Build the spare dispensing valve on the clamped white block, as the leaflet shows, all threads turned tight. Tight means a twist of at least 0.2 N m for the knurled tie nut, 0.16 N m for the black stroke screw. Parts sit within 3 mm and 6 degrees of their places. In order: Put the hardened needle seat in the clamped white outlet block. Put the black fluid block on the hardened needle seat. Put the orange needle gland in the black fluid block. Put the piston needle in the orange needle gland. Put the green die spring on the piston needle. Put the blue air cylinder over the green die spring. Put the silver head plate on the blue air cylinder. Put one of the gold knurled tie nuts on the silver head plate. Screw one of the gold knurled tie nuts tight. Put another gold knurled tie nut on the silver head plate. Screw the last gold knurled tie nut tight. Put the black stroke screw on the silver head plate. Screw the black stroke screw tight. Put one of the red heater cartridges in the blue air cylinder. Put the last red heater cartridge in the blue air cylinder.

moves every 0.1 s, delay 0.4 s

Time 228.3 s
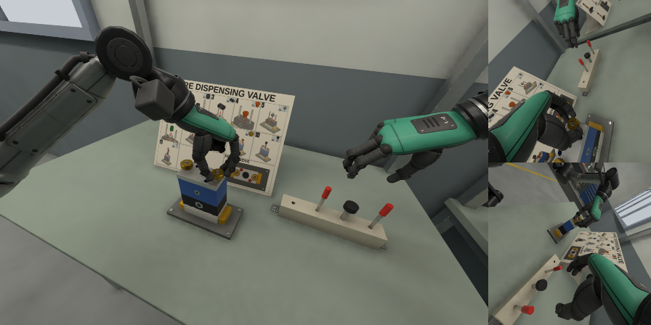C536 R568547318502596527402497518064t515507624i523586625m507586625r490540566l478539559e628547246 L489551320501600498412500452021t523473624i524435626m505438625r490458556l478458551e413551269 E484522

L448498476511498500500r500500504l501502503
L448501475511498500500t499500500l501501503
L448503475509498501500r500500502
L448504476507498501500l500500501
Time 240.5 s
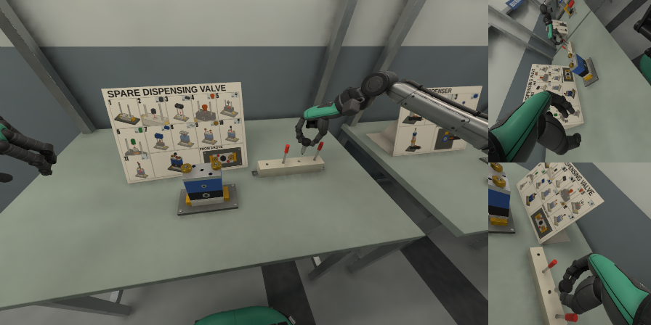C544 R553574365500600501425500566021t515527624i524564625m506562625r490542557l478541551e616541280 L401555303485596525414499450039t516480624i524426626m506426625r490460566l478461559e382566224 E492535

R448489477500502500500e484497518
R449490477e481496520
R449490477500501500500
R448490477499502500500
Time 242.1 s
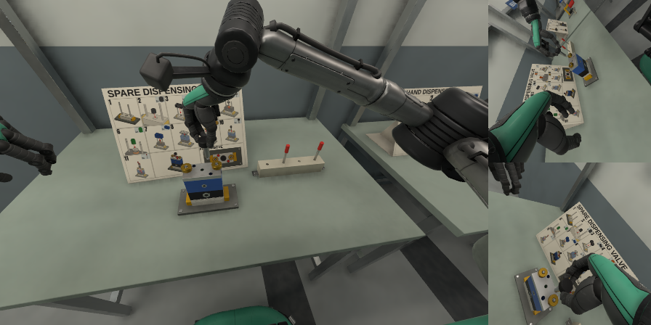C544 R478555331501600499431502572021t515528624i524564626m507562625r490542556l478541551e576532309 L401555303485596524414499450039t516480624i524426626m506426625r490460566l478461559e382566224 E492535

hold
R501500500
R501502500499501500500
R501504500499501501500
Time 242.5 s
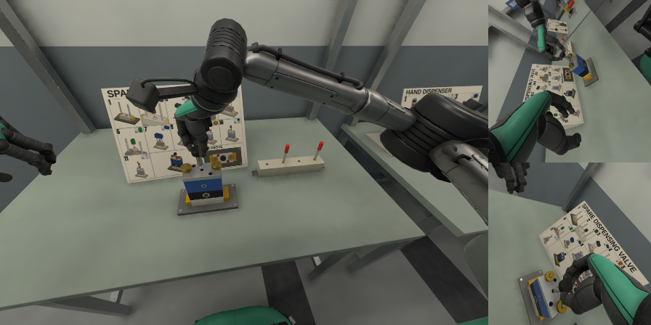C544 R475560330501600499431501572021t515528624i524564626m507562625r490542556l478541551e574534309 L401554303485596525414499450039t516480624i524426626m506426625r490460566l478461559e382566224 E492535

R501504499t503524492i497486495r500501500
R501503499
R501503499
R500503500
R500502500
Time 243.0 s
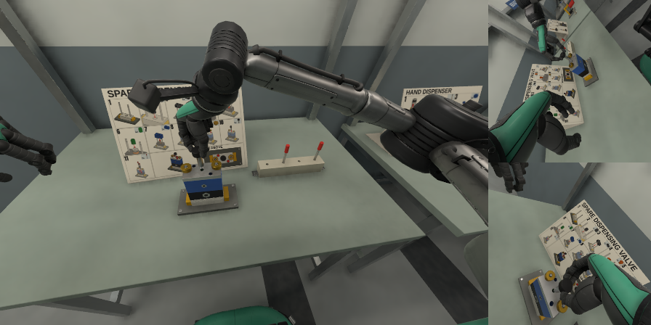C544 R475560330501600498431502573021t515528624i524564626m507562625r490542556l478541551e574534309 L401554303485596525414499450039t516480624i524426626m506426625r490460566l478461559e382566224 E492535

R500502500
R500503500
R500503500
R500502500
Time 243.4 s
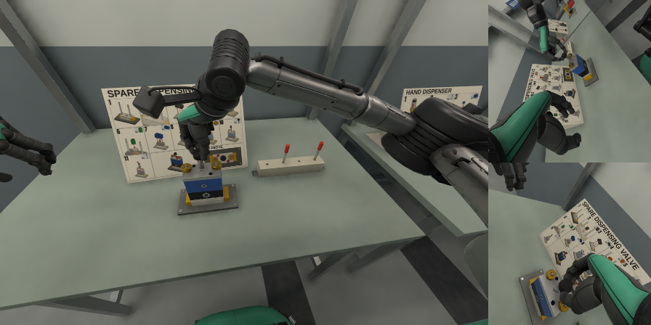C544 R476562330500600498431501573021t516528624i523564625m506562625r490543556l478541551e575535309 L401554303485596525414499450039t516480624i524426626m506426625r490460566l478461559e382566224 E492535

hold
hold
Rt501513497i499493498m500494498
Rt500499500i500499500m500499500
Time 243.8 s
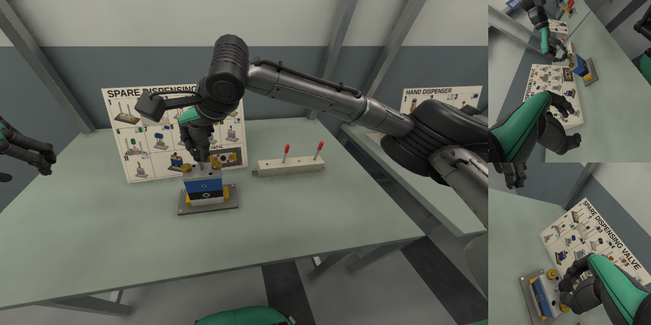C544 R475563330500600498431501573021t516528624i523565625m506562625r490543556l478541551e575536309 L401554303485596525414499450039t516480624i524426626m506426625r490460566l478461559e382566224 E492535

Ri500501500m500501500
Rt500499500i500502500m500502500
Rt500499500i500502500m500502500
Rt500498500i500502500m500503500
Rt500495500i500505500m500508500r500498503l500500502
Rt499497500i500504500r500497504l500499503
Rm500504500r500498506l501498506
hold
R496500495l500500503
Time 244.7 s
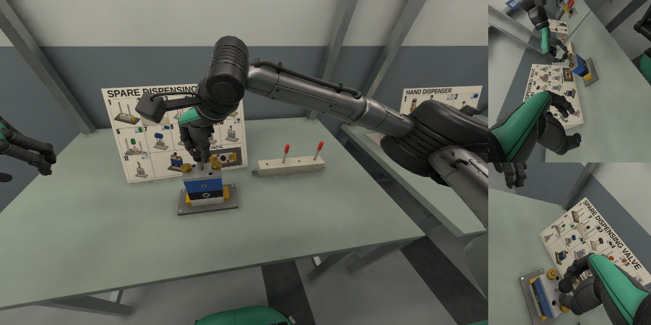C544 R475564330500600498431501573027t516525624i523568626m507565626r490543556l478541551e575536309 L401554303485596525414499450039t516480624i524426626m506426625r490460566l478461559e382566224 E492535

R489499488502500500500r500500502l500500502
R490499481r500500502l500500502
R501499477r500500502
R512500487r500500502e512498497
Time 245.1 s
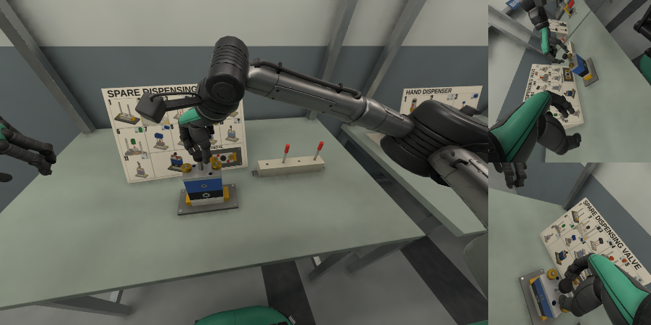C544 R475564330500600498431501573035t515522624i523572626m507572626r490540562l479539556e575536309 L401554303485596525414499450039t516480624i524426626m506426625r490460566l478461559e382566224 E492535

R517500507e518498495
R522501521
R529501524500501499500m497491498
R519502525m497486496
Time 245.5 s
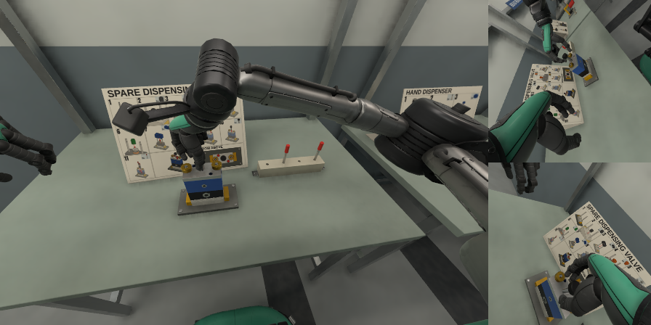C544 R473563323500600500431500573036t515522624i523572626m507573626r490540565l479540559e573536309 L401555303485596524414499450039t516480624i524426626m506426625r490460566l478461559e382566224 E492535

R495502532i497489499
R475500523i499492499m500499500
R473499499i500498499m501503501
R476499482i500501500
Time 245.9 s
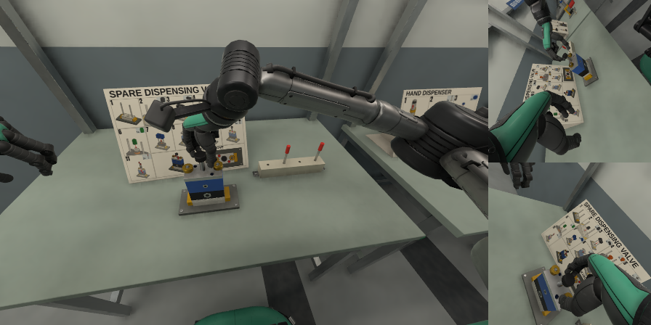C544 R480563328500600501431499572042t515522624i526581626m507576626r490540566l479540559e581536307 L401555304485596525414500450039t516480624i524426626m506426625r490460566l478461559e383566224 E492535

R475499479
R485499474t511505500e488496503
R507499467t515513500e511497498
R524500477t506508500
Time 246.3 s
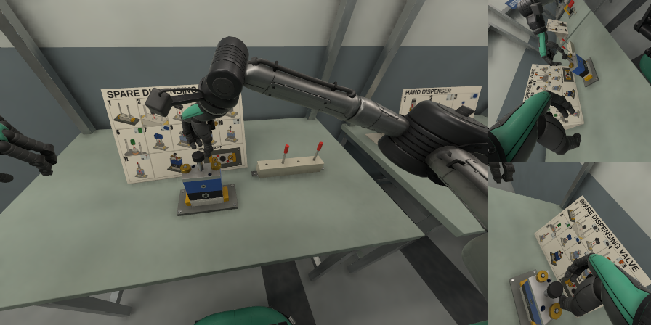C544 R474564335501600500431501573034t512521624i523570625m506570625r490540566l479540559e573536309 L401555304485596524414499450039t516480624i524426626m506426625r490460566l478461559e382566224 E492535

R526500501t500501500
R525500518t497499500m499499500
R530501523m498492499
R519502525m497487498
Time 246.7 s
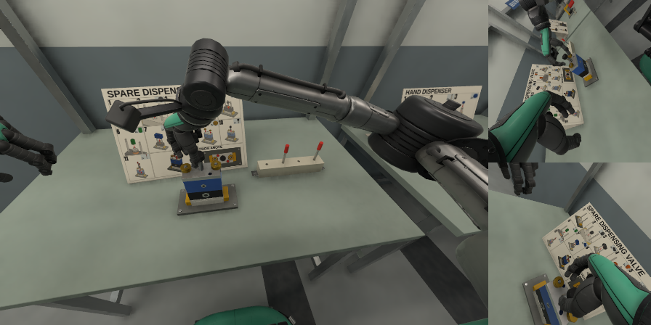C544 R471564325501600501431500572036t516521624i523572625m507572625r490540566l479540559e571535310 L401555303485596524414499450039t516480624i524426626m506426625r490460566l478461559e382566224 E492535

R494502532i498488499
R475500523i499492499m500499500
R473500499i500499499m501502500
R476500482i500501500e482495505
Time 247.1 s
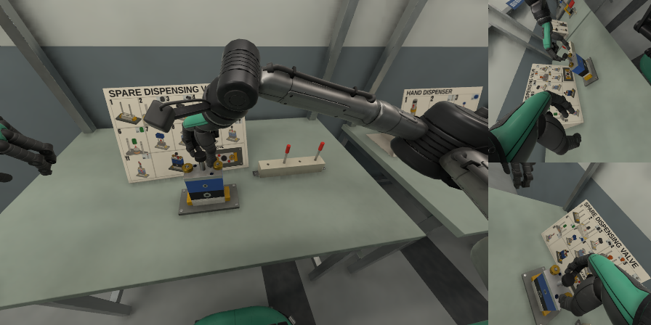C544 R480563328500600501431499572042t515522624i526582626m507576626r490540566l479540559e581536307 L401555303485596525414499450039t516480624i524426626m506426625r490460566l478461559e382566224 E492535

R475499479e479494505
R485499474t511504501e488497503
R506499466t515512501e510500498
R524500476e526501494
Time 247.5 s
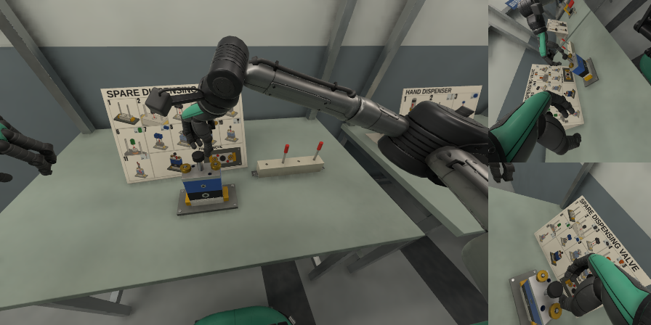C544 R474564335501600500431501573034t513522624i523570625m506570625r490540566l479540559e573536309 L401555303485596524414499450039t516480624i524426626m506426625r490460566l478461559e382566224 E492535

R526499501t501502500
R525500519t498499500
R530501523m498493499
R519502524m497488498
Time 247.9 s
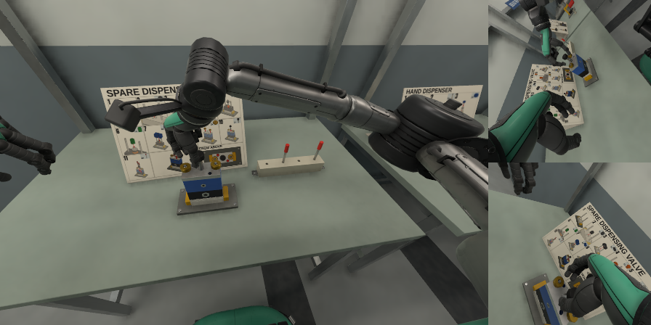C544 R471564325501600501431500572036t515521625i524572625m507572625r490540566l479540559e571535310 L401554303485596524414499450039t516480624i524426626m506426625r490460566l478461559e382566224 E492535

R494502532i497489499m499492499
R475500524i498491499m500499500
R473499500i500498500
R476499482i500501500m500502500
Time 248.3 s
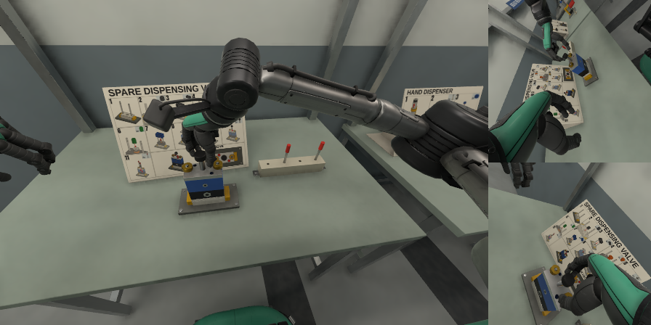C544 R480563328500600501431499572042t516522625i526582626m507577626r490540566l479540559e581536307 L401554303485596525414499450039t516480624i524426626m506426625r490460566l478461559e382566224 E492535

R475499479e480495504
R485499474t511504500e489495502
R507499465t515513500e511498497
R524501476e526502494
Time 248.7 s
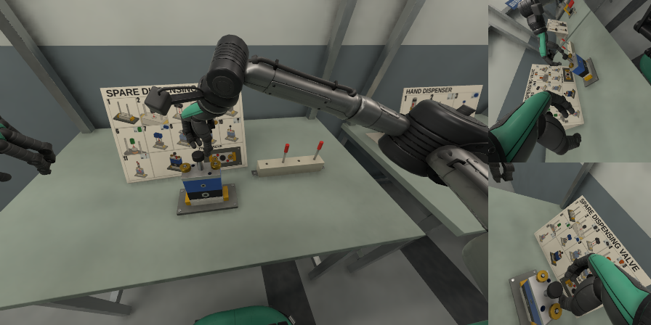C544 R474564335501600500431501573034t513521624i523570625m506570625r490540566l479540559e573536309 L401554303485596524414499450039t516480624i524426626m506426625r490460566l478461559e382566224 E492535

R526500501t500502500
R525500519
R530501523t498499500m498493499
R519502524t499499500m498488498
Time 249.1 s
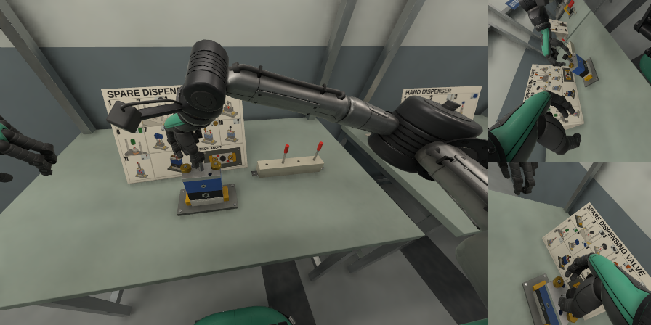C544 R471564325501600501431500572036t516521624i523572625m506572625r490540566l479540559e571535310 L401555304485596525414499450039t516480624i524426626m506426625r490460566l478461559e382566224 E492535

R494502532i498489499
R475500523i499491499m500499500
R473500500i500498500m500501500
R476500483i500501500m500502500
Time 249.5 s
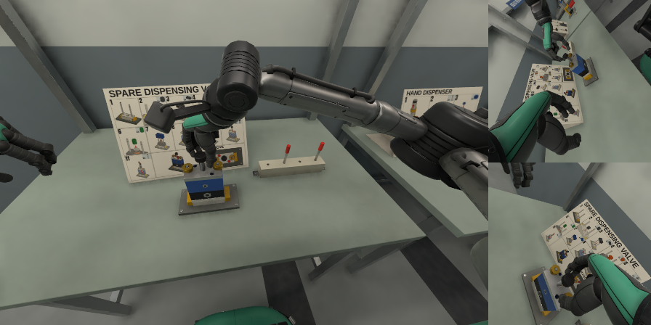C544 R480564328500600501431499572041t516523624i526582626m506576626r490540566l479540559e581536307 L401555303485596525414499450039t516480624i524426626m506426625r490460566l478461559e382566224 E492535

R475499479e480495505
R485499473t511504501e489495503
R507499465t515512501e511498498
R524500476t507509500
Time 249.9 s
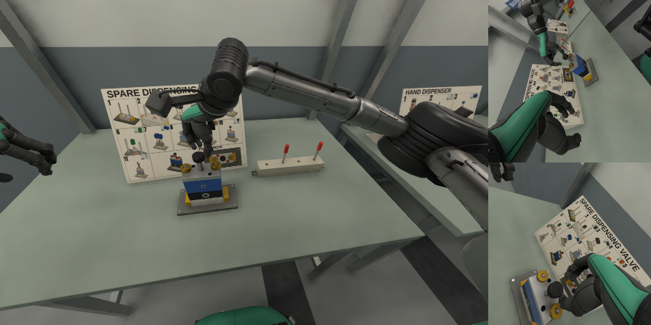C544 R474564335501600500431501573034t513521624i523570625m506571625r490540566l479540559e573536309 L401555303485596524414499450039t516480624i524426626m506426625r490460566l478461559e382566224 E492535

R526500501t500502500
R525500519m500498500
R530501523t498499500m498492499
R519501524m498487498
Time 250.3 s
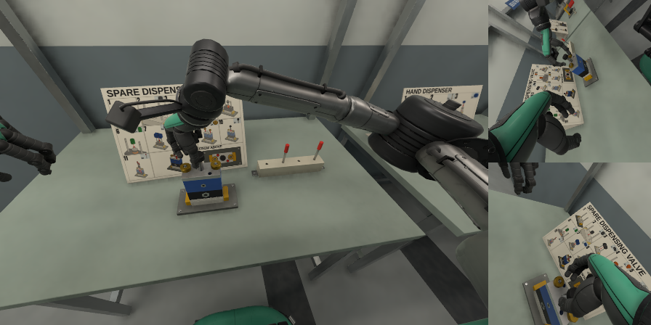C544 R471564325501600501431500572037t516520625i523572625m506572625r490540566l479540559e571535310 L401554303485596524414499450039t516480624i524426626m506426625r490460566l478461559e382566224 E492535

R494501532t499499500i497489500
R475500524i499491500m500499500
R473500500i500498500m500502500
R476500482i500501500e483495504
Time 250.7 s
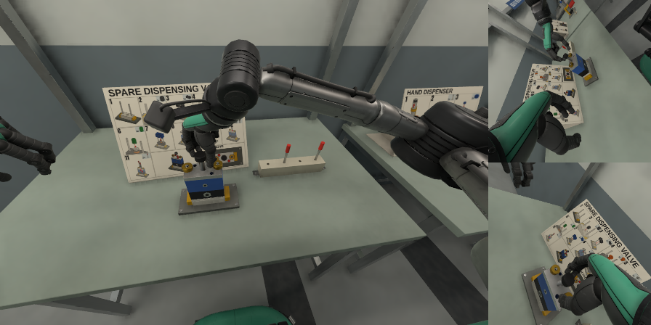C544 R480564328500600501431499572041t516523625i526582626m506576626r490540566l479540559e581536307 L401554303485596525414499450039t516480624i524426626m506426625r490460566l478461559e382566224 E492535

R475499479
R485499473t511504500
R506499462t516508501
R521499472t519512501
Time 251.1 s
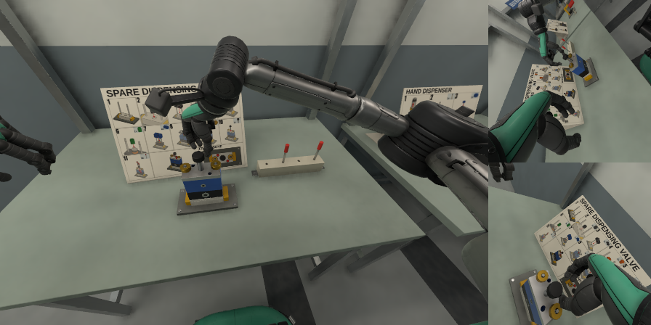C544 R474564335501600500431501573034t513521624i523570625m506570625r490540566l479540559e573536309 L401554303485596524414499450039t516480624i524426626m506426625r490460566l478461559e382566224 E492535

R524499499t505503500
R525500519t500499500m500498500
R531501525t497498500m498493499
R520502526m498488498e515499495
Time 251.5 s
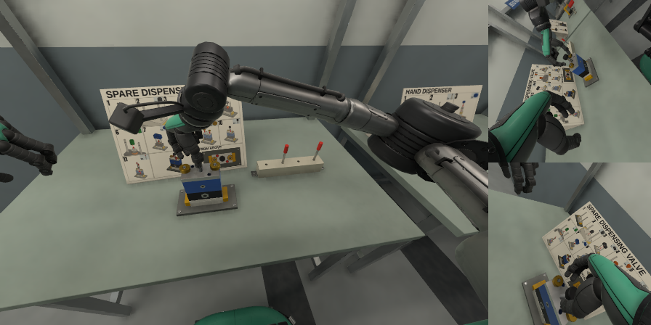C544 R471565325500600500431500572037t512520624i523572626m506572625r490540566l479540559e571536310 L401555303485596524414499450039t516480624i524426626m506426625r490460566l478461559e381566224 E492535

R495501533i497490499m499490498
R476499523i499491499m500499500
R473500499i500498499m500502500
R476500483
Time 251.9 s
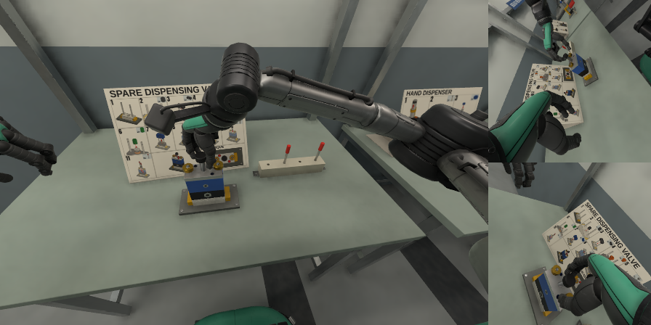C544 R480564328500600501430499572042t516523624i527581626m507578627r490540566l479540559e581537307 L401555304485596525414500450039t516480624i524426626m506426625r490460566l478461559e383566224 E492535

R475500479i500502500
R481499478t511501501
R494498475t516507501
R503498480t519513501
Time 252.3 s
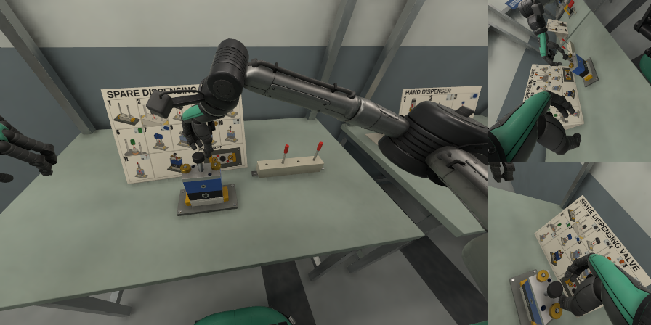C544 R474565335501600500431501573034t513521624i523570625m506571625r490540566l479540559e573536309 L401555304485596524414499450039t516480624i524426626m506426625r490460566l478461559e382566224 E492535

R506500491t506505500
Rt500501500
Rt497499500
hold
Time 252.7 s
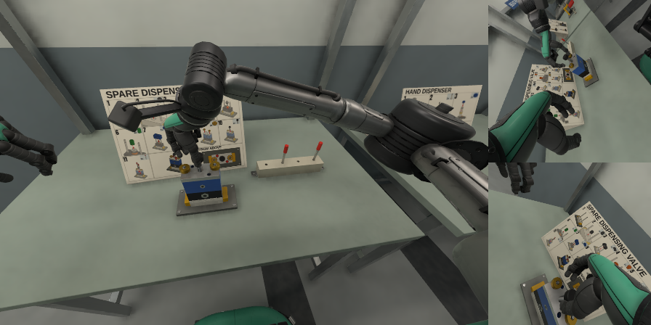C544 R469565327500600500431500572039t513518624i523572625m506572625r490540566l479540559e568536310 L401555304485596524414499450039t516480624i524426626m506426625r490460566l478461559e381566224 E492535

hold
Rt499499500
R499499499
hold
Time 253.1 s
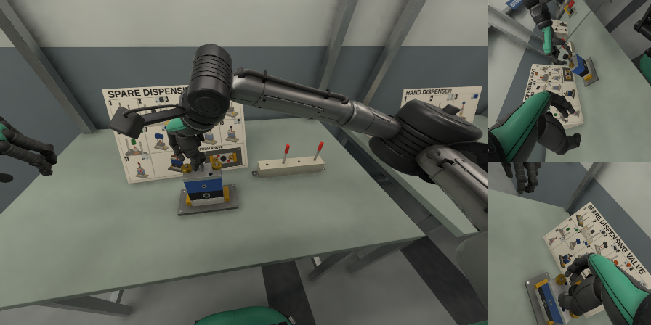C544 R471565325500600501431500573034t516523624i523572625m506572625r490540566l479540559e570536310 L401555303485596524414499450039t516480624i524426626m506426625r490460566l478461559e381566224 E492535

hold
hold
R508500491e509498498
R516500486500500501500e517498496
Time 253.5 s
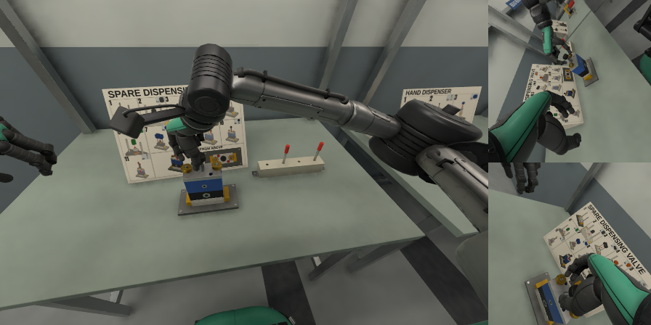C544 R470565325501600500431500573035t515522624i523572625m506572625r490540566l479540559e570536310 L401555304485596525414499450039t516480624i524426626m506426625r490460566l478461559e382566224 E492535

R519500499
R519500516
R525500524m498493499
R528501525m497489498
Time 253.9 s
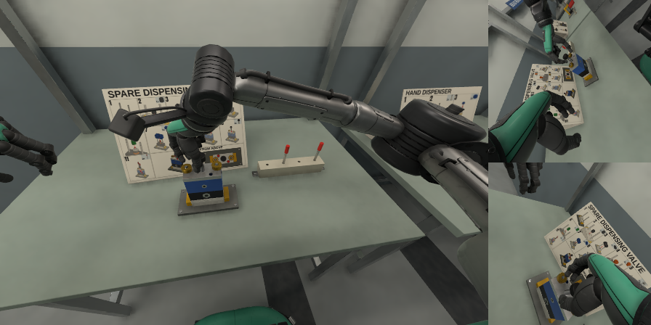C544 R472565323500600500431500572035t515522624i523572625m506572625r490540566l479540559e571536310 L401555304485596524414499450039t516480624i524426626m506426625r490460566l478461559e382566224 E492535

R509502530i498496500m498487498
R484501532i497488499m500495499
R472500513i499495500m500501500
R474499489i500499500
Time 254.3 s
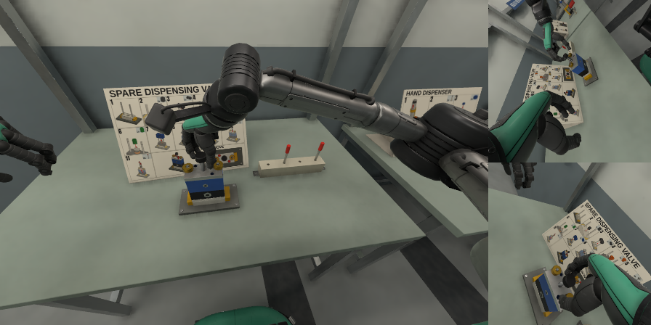C544 R480564327499600501430499572043t515522624i526580626m507578626r490540566l479540559e580536308 L401555303485596525414500450039t516480624i524426626m506426625r490460566l478461559e383566224 E492535

R476499479m500502500
R476499478t508502501i501501500e479495505
R487499477e491495502
R501499478t518512501
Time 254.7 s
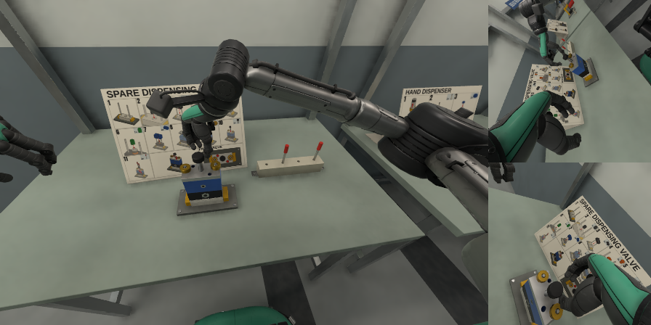C544 R474565335500600500431500573035t512521624i523571625m506570625r490540566l479540559e574537309 L401555303485596524414499450039t516480624i524426626m506426625r490460566l478461559e382566224 E492535

R515499495t509509499
R521500511500499500500t501501500
R516500513500492500500
R507500506500486500500t497498500
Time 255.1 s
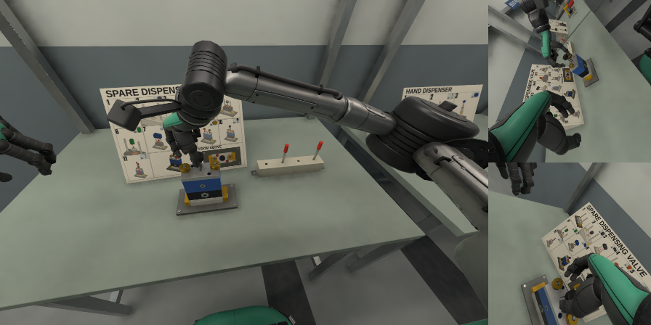C544 R468564327500600501431499572038t513519625i524571625m506571625r490540566l479540559e568535310 L401554303485596524414499450039t516480624i524426626m506426625r490460566l478461559e381566224 E492535

R500500500500483500500
R499499499500483500500
R499499500500489500500
hold
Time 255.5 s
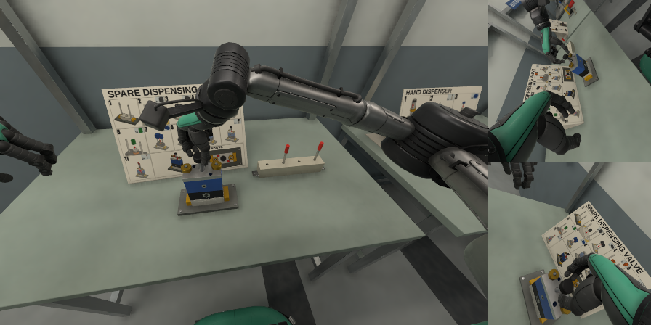C544 R475565329500600501426499567034t516522625i524572625m506571625r490540566l479540559e575537308 L401555303485596524414499450039t516480624i524426626m506426625r490460566l478461559e381566224 E492535

hold
hold
hold
hold
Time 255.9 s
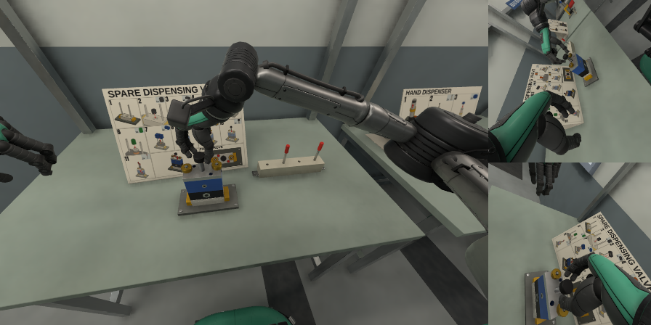C544 R475564329500600501415499552035t515522624i524572625m506571625r490540566l479540559e577538308 L401555303485596525414499450039t516480624i524426626m506426625r490460566l478461559e382566224 E492535

R501501500
R502501500
hold
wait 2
Rt500505500i500495500m500496501
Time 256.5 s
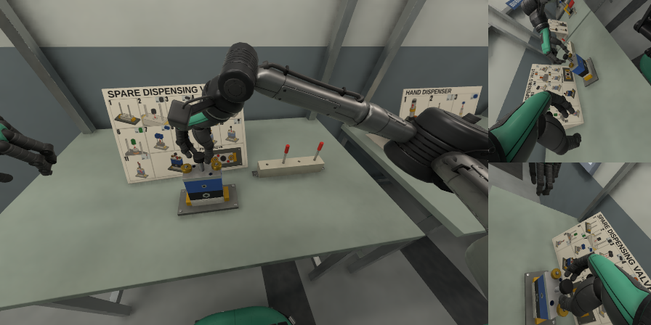C544 R475565329500600501415499552035t515522624i524572625m506571625r490540566l479540559e577538308 L401555303485596525414499450039t516480624i524426626m506426625r490460566l478461559e382566224 E492535

hold
Ri500495500m500495500
Rt500504500i500495500m500494500
Rt500504500i499499500m500494500
Rt500499500m500498500
Rt501511497i499493498m500495497r500500499
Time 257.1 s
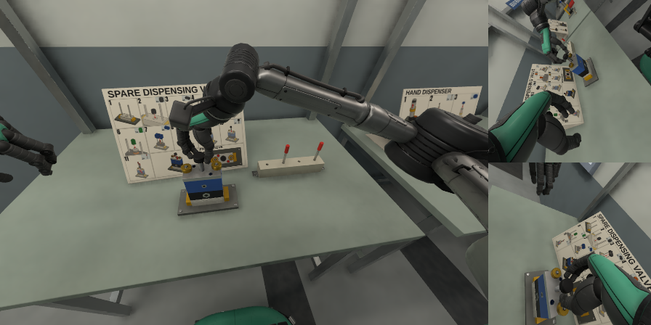C544 R475565329500600501415499552028t515525624i524568625m506568626r490540566l479540559e578538308 L401555303485596525414499450039t516480624i524426626m506426625r490460566l478461559e382566224 E492535

Rt502520494i499488497m500491496r500500497l500500497
R500500500499502500500t502522493i499488496m500490495l501500497
R500499499499507499500i498488496r500500497
R499499499500511499500m499490496r500500497l501501498
R499499499500512500500r500500497l500500498
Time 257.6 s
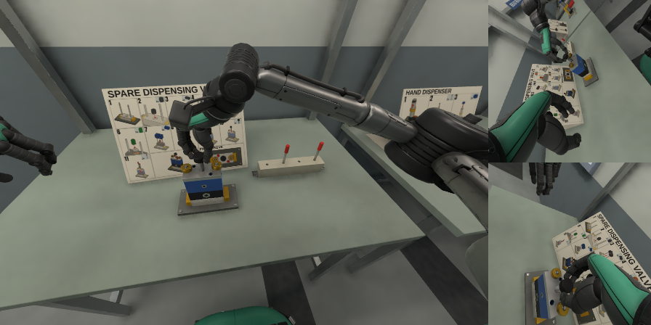C544 R475565329500600501415499552022t515527624i524565626m506564625r490540565l479540559e578538308 L401555303485596524414499450039t516480624i524426626m506426625r490460566l478461559e382566224 E492535

R500499500500512500500t504522493i498489497r500500497l500500498
R500499500500513500500t506525492i498488497m500488496r500500497l500500498
R500499500500513500500t507527490i498486496m500486494l500501498e495493502
R500499500500513500500t509530488i497485495m499485493r500501498l500501498
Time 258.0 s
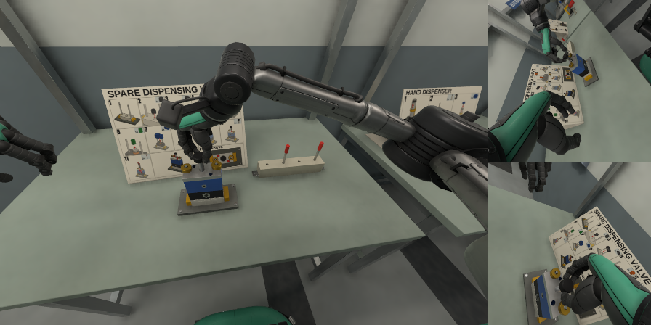C544 R475565329500600500421500561021t513528624i524564625m506564625r490540561l479540555e577538308 L401555303485596524414499450039t516480624i524426626m506426625r490460566l478461559e382566224 E492535

R501499500500513499500
R500499500500513500500l500501499
R500499501500513500500t512529489r499501499l500501499
R501499501500513500500
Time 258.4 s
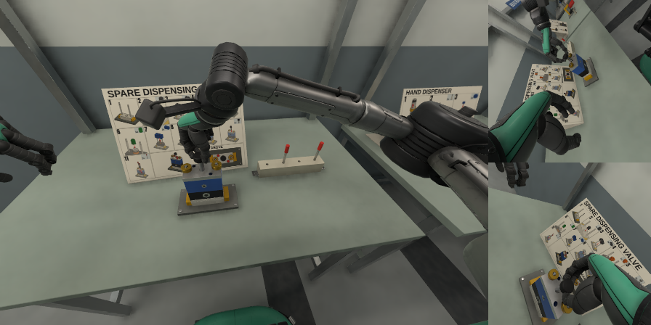C544 R475565329500600500433500574020t510528624i525563625m507564625r491540558l479541553e575536309 L401554303485596524414499450039t516480624i524426626m506426625r490460566l478461559e382566224 E492535

R501499501500510499500
R500499500500506499500t514530488r500502499
hold
hold
